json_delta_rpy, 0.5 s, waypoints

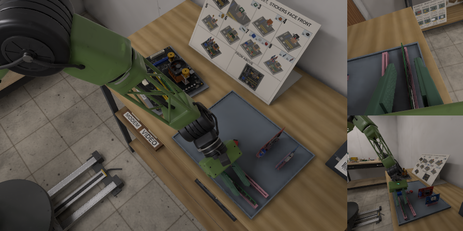R 1048 -376 35, 32 -79 -53, -93 -37 0, 32. Base. Camera 840 -574 850, 10 53 -84, 95 -30 -8

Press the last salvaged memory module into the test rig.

{"arm": {"position": {"x": -0.8, "y": -0.6, "z": -7.1}, "rotation": {"roll": -0.1, "pitch": 0.0, "yaw": 0.1}, "grip": 0.00}}
